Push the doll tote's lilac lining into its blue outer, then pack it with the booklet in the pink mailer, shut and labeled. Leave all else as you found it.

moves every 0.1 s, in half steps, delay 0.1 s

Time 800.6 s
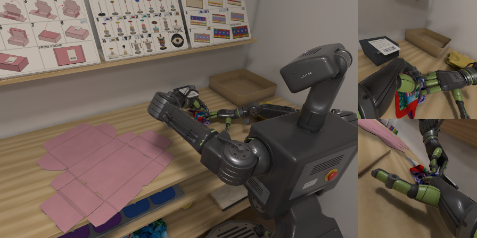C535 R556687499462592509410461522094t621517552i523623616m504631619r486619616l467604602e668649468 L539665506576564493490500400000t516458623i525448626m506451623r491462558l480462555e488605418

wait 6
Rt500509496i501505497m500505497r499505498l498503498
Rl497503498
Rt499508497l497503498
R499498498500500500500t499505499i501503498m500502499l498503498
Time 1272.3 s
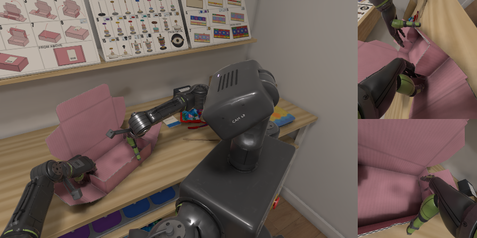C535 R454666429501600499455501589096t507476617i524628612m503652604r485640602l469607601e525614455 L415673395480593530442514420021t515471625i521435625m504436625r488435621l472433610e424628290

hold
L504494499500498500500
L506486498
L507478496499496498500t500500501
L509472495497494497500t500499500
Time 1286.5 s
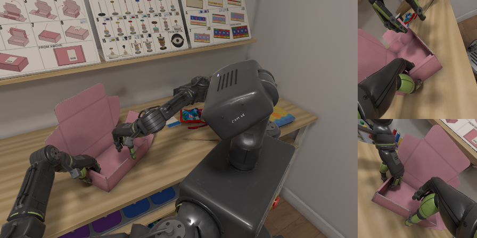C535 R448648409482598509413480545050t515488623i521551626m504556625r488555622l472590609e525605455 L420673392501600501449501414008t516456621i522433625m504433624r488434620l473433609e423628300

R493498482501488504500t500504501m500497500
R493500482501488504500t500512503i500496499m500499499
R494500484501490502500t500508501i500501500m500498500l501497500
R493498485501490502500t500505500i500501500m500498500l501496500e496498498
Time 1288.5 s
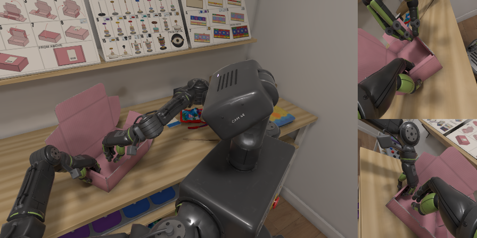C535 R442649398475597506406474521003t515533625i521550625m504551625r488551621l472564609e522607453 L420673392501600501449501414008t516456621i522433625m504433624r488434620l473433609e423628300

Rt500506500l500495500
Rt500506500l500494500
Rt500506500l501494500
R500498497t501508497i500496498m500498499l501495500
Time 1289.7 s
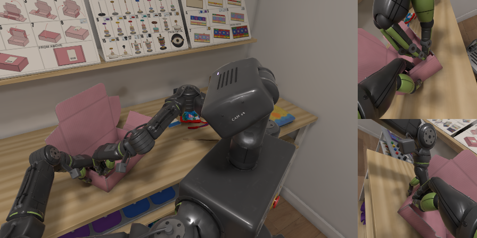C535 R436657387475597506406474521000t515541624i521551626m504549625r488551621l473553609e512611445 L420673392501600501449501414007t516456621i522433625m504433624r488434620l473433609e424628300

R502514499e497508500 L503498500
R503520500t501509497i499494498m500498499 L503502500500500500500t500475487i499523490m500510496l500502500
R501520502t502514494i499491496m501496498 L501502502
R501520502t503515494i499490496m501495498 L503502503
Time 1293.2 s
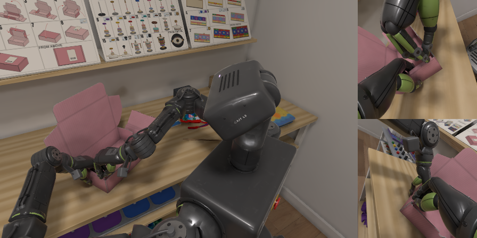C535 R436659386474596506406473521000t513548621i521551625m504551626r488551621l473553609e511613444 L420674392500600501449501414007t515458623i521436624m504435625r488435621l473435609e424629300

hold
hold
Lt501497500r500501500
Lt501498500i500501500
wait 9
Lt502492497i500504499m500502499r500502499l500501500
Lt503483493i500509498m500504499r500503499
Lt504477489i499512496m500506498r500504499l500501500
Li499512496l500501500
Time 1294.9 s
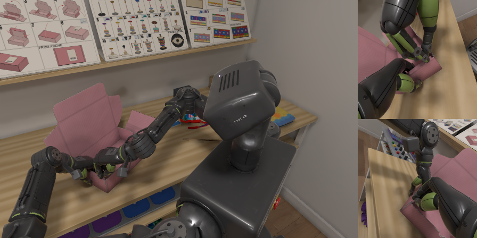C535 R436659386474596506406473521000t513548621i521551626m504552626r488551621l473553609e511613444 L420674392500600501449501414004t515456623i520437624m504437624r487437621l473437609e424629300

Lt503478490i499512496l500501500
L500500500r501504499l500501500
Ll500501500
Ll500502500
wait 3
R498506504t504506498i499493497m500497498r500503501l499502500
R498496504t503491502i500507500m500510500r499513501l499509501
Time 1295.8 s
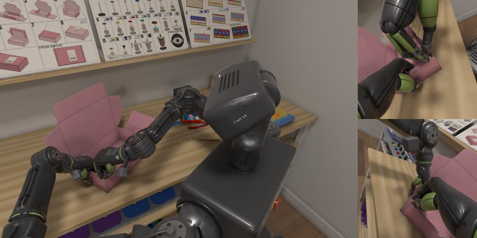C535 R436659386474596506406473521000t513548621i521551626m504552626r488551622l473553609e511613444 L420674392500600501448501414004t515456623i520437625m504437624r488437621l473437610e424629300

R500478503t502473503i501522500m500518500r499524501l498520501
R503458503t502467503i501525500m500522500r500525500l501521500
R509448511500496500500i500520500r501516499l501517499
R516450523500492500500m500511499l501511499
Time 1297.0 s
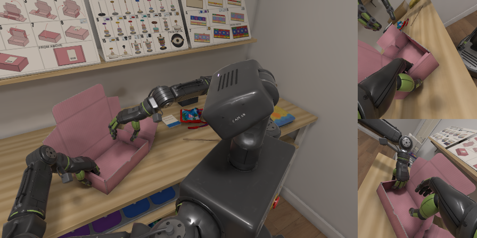C535 R453638420472596495405471485050t515514624i521579626m504579626r488580622l472582609e555605466 L420674390501600501434502425003t517455623i520435625m503438624r488440620l473439609e424630302

R565490584496474511500
R565492584497474513500
R566494585497476513500
R565496584496474511500
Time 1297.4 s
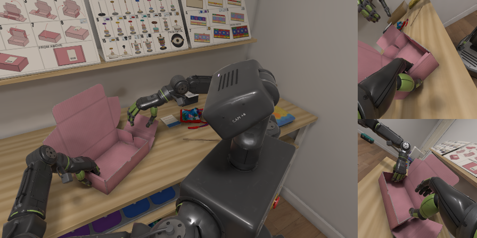C535 R467636439464592486413462469050t515514624i521579626m504579626r488580622l472582609e578612467 L420674390501600501434501425003t517455623i520435625m503438624r488440620l473439609e424630302

R562502583496472511500e552524490 Lt500480491m501506498
R558506584495470512500e535522492
R551510582493470514500e515522496
R543514576492470512500e493518501
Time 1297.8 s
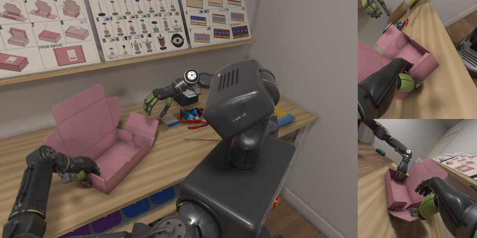C535 R479637455460588476424453456050t515514624i521579626m504579626r488580622l472582609e587616465 L420674390501600501434501425003t516455623i520436625m504438624r488440620l473439609e424630302

R530512558495476509500e480516504 Lt499480491
R520508536497484505500e480514504
R509506514498492501500e487504503
Re496500501
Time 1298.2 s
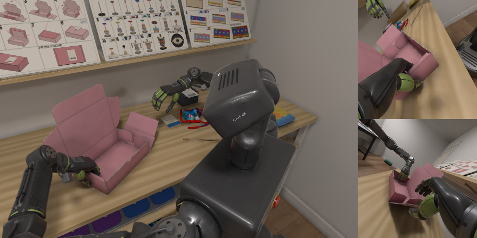C535 R485639467458584466434446447050t515514624i521579626m504579626r488580622l472582609e585619465 L420674390501600501434501425003t516455624i520436625m504438624r488440620l473439609e424629302

R499498496
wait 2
Lt498481490m500505497
R499498496
R498498494
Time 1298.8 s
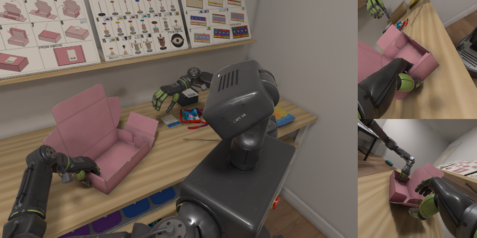C535 R485639467458584466434446447050t515514624i521579626m504579626r488580622l472582609e585619466 L420674390501600501434501425003t516455623i520436625m504438624r488440620l473439609e424630302

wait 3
Lt498490496i500508498m500503499
Lt500499500i500500501m500500501
Lt500502500i500498500m500498500r500498500l500498500
Lt500504500i500496500m500496500r500495500l500495500
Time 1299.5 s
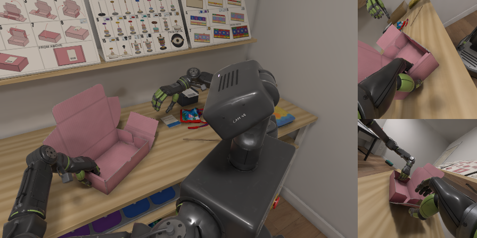C535 R485639466458584466434446447050t515514624i521579626m504579626r488580622l472582609e585619466 L420674390501600501434501425006t516457624i520434626m504437625r488440620l473438609e424630302

Lt499517500i500490499m500489500r500489501l500491500
Lt499522500i500488499m500486500l500490500
Lt499517500i501490499m500489500r500494501
Lt500507501i501494500m500497501
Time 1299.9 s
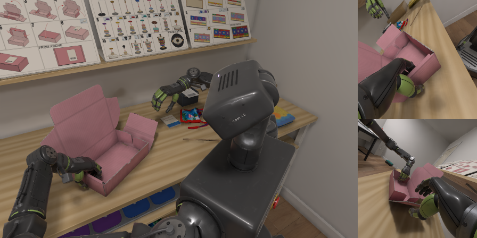C535 R485639466458584466434446447050t515514624i521579626m504579626r488580622l472582609e585619466 L420674390501600501434501425040t515477624i521421625m504423624r488430621l473427609e424630302

Lt500501501m500504501r500499500
Li500502501m500506501r500499500
Li500506501m500506500
Li500509500
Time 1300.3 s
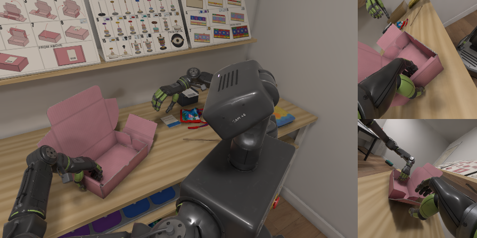C535 R485639466458584466434446447050t515514624i521579626m504579626r488580622l472582609e585619466 L420674390501600501434501425040t515478625i521420625m504426626r488428621l473427609e424630302

Lt500490498i500503499
Lt501480495i499505499m501504498
Lt502478494i499505499m501504498
Lt501489497m500505498
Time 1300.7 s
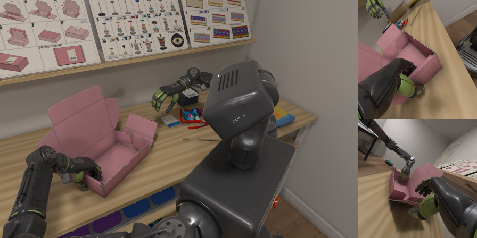C535 R484639466458584466434446447050t515514624i521579626m504579626r488580622l472582609e585619466 L420674390501600501434501425028t515470623i521425625m504428625r488428621l473427609e424630302

Lt500496499m500505499r500503500l499503500
Lt500499501i500503500m500504500
Lt500501501i501501500m500503500
L500498497t500501500i501499500
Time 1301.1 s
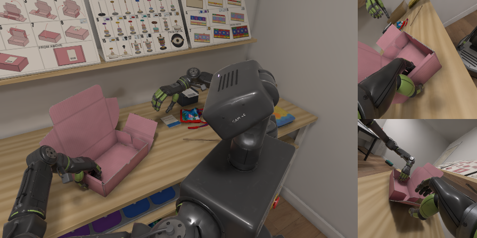C535 R485639466458584466434446447050t515514624i521579626m504579626r488580622l472582609e585619466 L420674390501600501434501425027t515470624i521426625m504429625r488431621l472429609e424630302

Lt500501500m500501499
Lt500499500i500501500m500503499r500502500l500502500
Lt500499500i499500500
Lt500499500m500502500
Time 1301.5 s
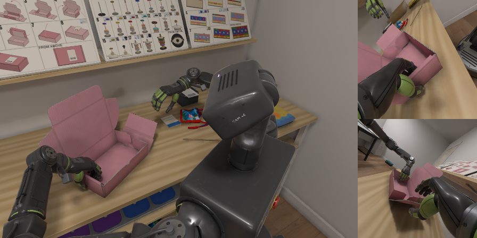C535 R485639466458584466434446447050t515514624i521579626m504579626r488580622l472582609e585619466 L420674389501600501434501425030t515473624i521425625m504430625r488433621l472431609e424630302

Li500499500
L499498496t500499500
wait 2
Lt500499500
hold
Lt500496499i500502500m500504499
Lt501483495i500509499m500507498
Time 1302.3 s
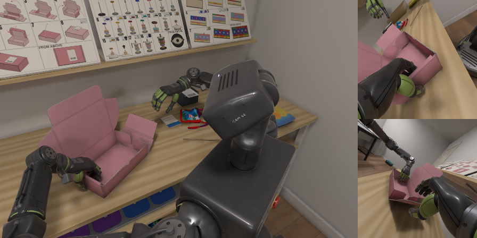C535 R485639466458584466434446447050t515514624i521579626m504579626r488580622l472582609e585619466 L420674389501600501434501425031t515473624i521425625m504430626r488433621l472431609e424630302

L502498499502498499500t503469488i499516497m500511497
L500498500503496497500t505461481i499521494m501514495
L500498500504496499500t504470485i499520494m501513495
L500498497504494499500t504479489i500519493m501513495r500503500l500503500
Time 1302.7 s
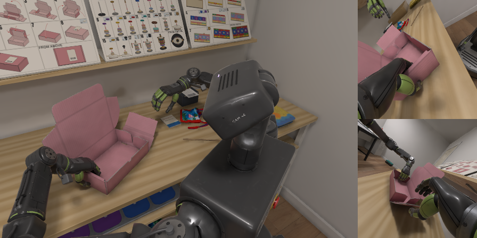C535 R484639466458584466434446447050t515514624i521579626m504579626r488580622l472582609e585619466 L420674389502600502435503424004t516454619i520434624m504437624r488433621l472431609e424630302

L502496499505494496500r500504500l500504500
L502496499505494496500t504478489i500519493m500514495r500504500
L502498499505494496500i499520493m500514494r500503500l500503500
L502498499505494496500t504477488m500515494r500502500e501498489
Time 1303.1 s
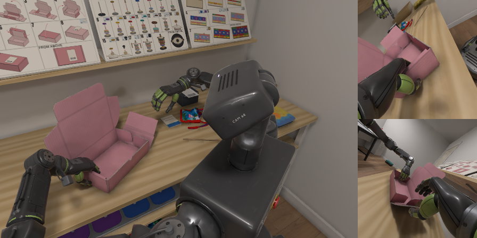C535 R485639466458584466434446447050t515514624i521579626m504579626r488580622l472582609e585619466 L420674390504600505439506421003t516454619i521435624m505438624r488437621l472435609e424631300

L500498497503492497500
L500496497503492497500t504476487i499521492m501516493r500502500l500502500
L502498499506494498500
L502498499506494498500
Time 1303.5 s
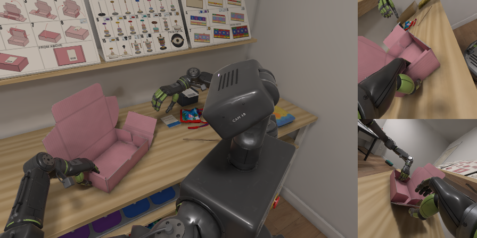C535 R485639466458584466434446447050t515514624i521579626m504579626r488580622l472582609e585619466 L420674390506599509444511418002t515455620i521436624m505438625r488439622l472437609e424631296

L502498499505494496500t504475487m500517492r501506498
L502496499503496497500
L500498500502498499500
hold
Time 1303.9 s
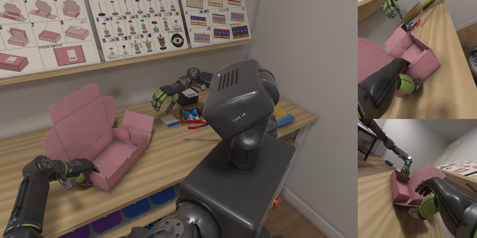C535 R484639466459584466434446447050t515514624i521579626m504579626r488580622l472582609e585619466 L420674390507599512447514417002t516455621i521436624m504439625r488441621l472438609e425632295

Li499522491
hold
hold
L502496499498500501500
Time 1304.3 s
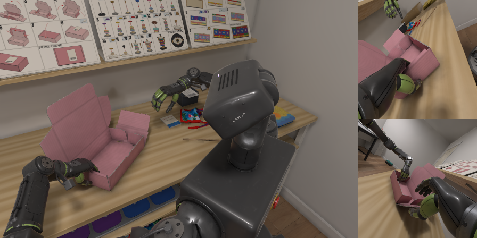C535 R484639466458584466434446447050t515514624i521579626m504579626r488580622l472582609e585619466 L420674390508599512447514416002t516455621i522436625m504440625r488441621l472438609e425632295

L502496499495500504500
L502498499492500506500
L503500500490500506500
L503500500488500507500t503475487m501516491r500504498
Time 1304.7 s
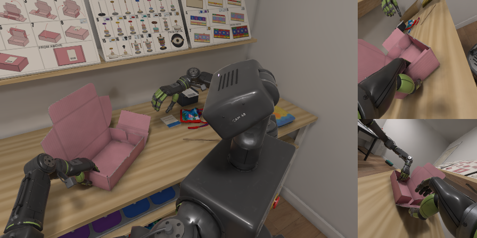C535 R484639466458584466434446447050t515514624i521579626m504579626r488580622l472582609e585619466 L420674390504600507446508416002t516456621i522436625m504440625r488442621l472438609e424631297

L503498500486498509500
L503498500485500510500
L503498500485500510500
L502500499486500509500
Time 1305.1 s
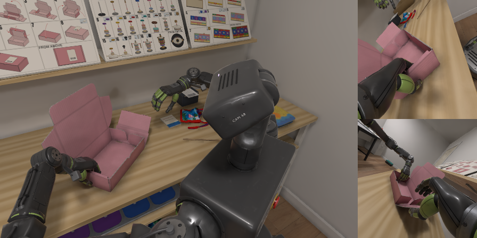C535 R485639466458584466434446447050t515514624i521579626m504579626r488580622l472582609e585619466 L421674390498600496446496416003t517457622i522437624m506440625r488443620l472438609e423628301

L502500499488500507500i498520491r500501500
L500500500490500506500
L500498500494500505500
Lt503472485r500502500
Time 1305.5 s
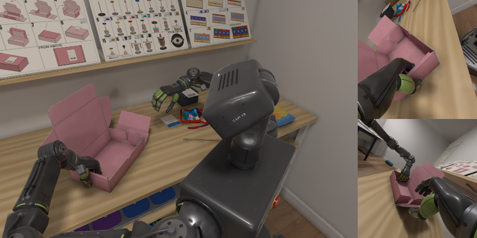C535 R485639466458584466434446447050t515514624i521579626m504579626r488580622l472582609e585619466 L420675390493599488447486416003t517458622i523438624m506441624r488443620l472438609e423626305

hold
hold
R495496488502504496500t500506500i500495500m500495500r500495500l500496500 L502498496500502500500r500499500
R488492473503510495500 L502498496502504499500
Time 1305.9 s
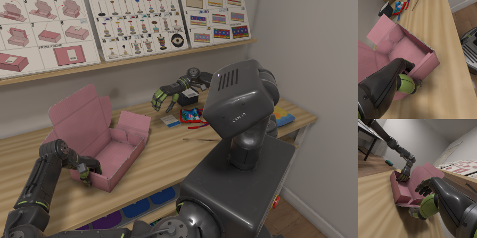C535 R484639466459585466434447447049t515515624i521579626m504579626r488580622l472582609e585619466 L420675390492599487447485416003t517458622i523438624m506441624r488444621l472438609e423626305

R480488454506516492500t500506500i500494500m500495500r500495500l500496500 L502498496503506497500t502470484i497521491m499516492r500503499l500502500
R471486441508524488500t500504500i500494500m500495500r500495500l500496500 L502496496505508496500i497520491m498515492
R466484432508528485500t500504500i500494500m500495500r500495500l500496500 L500496494507510496500
R464486426508530485500t500504500i500494500m500494500r500495500l500496500 L499496496507510496500
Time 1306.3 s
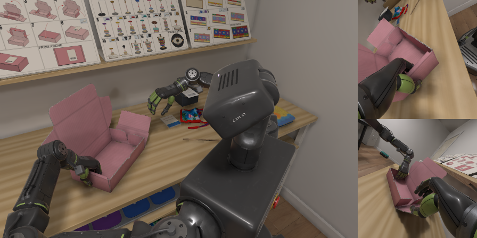C535 R479637457462589477423455455035t515522624i521571626m504572626r488572622l472576609e587617465 L421675390494599491443489419003t516458622i520438624m503442624r488445620l472440609e423626304

R457492421507532486500t500504500i500493500m500494500r500495500l500496500 L500498497506510495500t504471485i500521491m502513493r501503499
R453498416504532489500t500504500i500493500m500494500r500495500l500495500 L502498496506510495500
R452502415502532490500t500504500i500493500m500494500r500495500l500495500 L502496496506508495500t503471485m503512494r500501500
R452506415501532492500t500504500i500493500m500494500r500495500l501494500e427468506 L500496497505508496500
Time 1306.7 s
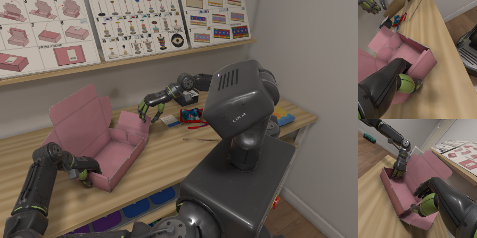C535 R470637440468594489410466473022t515526624i521562626m504564626r488566622l472570609e581611466 L421674390497600496436495423002t516457622i518437624m502442624r488446620l472440609e423628303

R451510413502532493500t500504500i500493500m500494500r500495500l501494500e412470504 L500496497506508498500
R448510413502534493500t500504500i500493500m500494500r500495500l500494500 L502498496506508498500t502473486i502523490m501513493r500499500e500500497
R446510414500534494500t500505500i500493499m500494500r500495500l500494500 L502498496505506496500
R446512414499532496500t500505500m500494500r500495500l500494500 L502496499503504497500
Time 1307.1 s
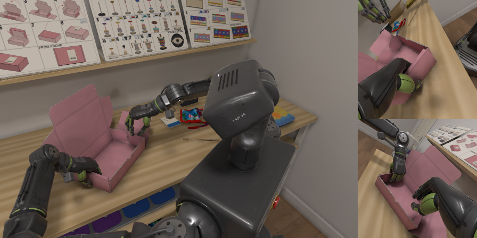C535 R459640421472596498404472495009t515531624i521554626m504557626r488560622l472563610e562605467 L421674389499600500432499427002t518457622i523437625m503443624r488446620l472440609e424629303

R449520418500528497500t500505500m500495500r500495500l500494500 Lt499471485i496521491m502512494r500503499
R450526419500524500500t500505500r500494500l500494500 L502498499
R453528422500520500500t500505500l500495500e389508449
R457526427500516500500t500505500e401502442
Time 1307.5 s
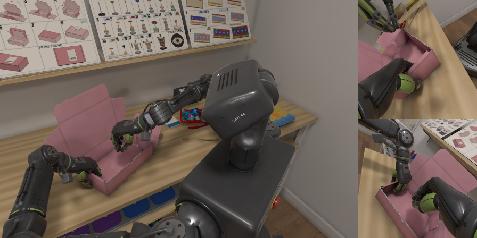C535 R446646401474597504405474516000t515538625i521550625m504551626r488552622l472554610e529605457 L421674389500600501431500428003t518458623i524438624m504442624r487445621l472440609e424629303

R466520445500514500500m500499499
R479514463500510500500t500506498i499497499m500498499
R490504482t501512495i499493497m501497498
Rt501513495i499492497m501497498
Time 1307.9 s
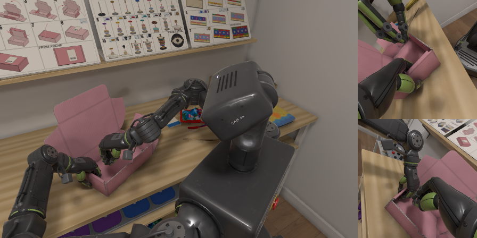C535 R440649392475597507406474523000t515541624i521551625m504549625r488551622l472553610e517606449 L421674389500600501431500428003t518458623i524438624m504442624r487445621l472440609e424629303

Rt501503499i500497499m500499500
Rm500500501
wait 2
R504498502m500500499 L503498500t499471484i496521490r501504498
R505498503 L504498502
